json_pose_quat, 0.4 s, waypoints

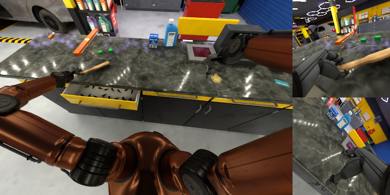R 493 -262 197, 0 0 -100, 100 0 0, 81, tips 13 -10 103, 18 89 104, 3 90 105, -11 90 102. L 544 554 40, 57 -30 -76, -64 -74 -19, 17, tips 12 -25 104, 18 -54 105, 4 -55 105, -10 -51 102. Camera 49 8 563, 53 6 -84, 12 -99 0
{"right": {"position": [0.493, -0.262, 0.197], "rotation": [0.000, 0.707, 0.707, 0.000], "gripper": 0.081, "thumb": [0.013, -0.010, 0.103], "index": [0.018, 0.089, 0.104], "middle": [0.003, 0.090, 0.105], "ring": [-0.011, 0.090, 0.102]}, "left": {"position": [0.544, 0.554, 0.040], "rotation": [0.034, 0.869, -0.356, 0.342], "gripper": 0.017, "thumb": [0.012, -0.025, 0.104], "index": [0.018, -0.054, 0.105], "middle": [0.004, -0.055, 0.105], "ring": [-0.010, -0.051, 0.102]}}

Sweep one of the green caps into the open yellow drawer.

{"right": {"position": [0.494, -0.261, 0.197]}, "left": {"position": [0.571, 0.609, 0.040], "rotation": [-0.027, 0.915, -0.215, 0.341], "gripper": 0.002, "thumb": [0.014, -0.037, 0.101], "index": [0.018, -0.046, 0.103], "middle": [0.004, -0.050, 0.103], "ring": [-0.010, -0.050, 0.101]}}
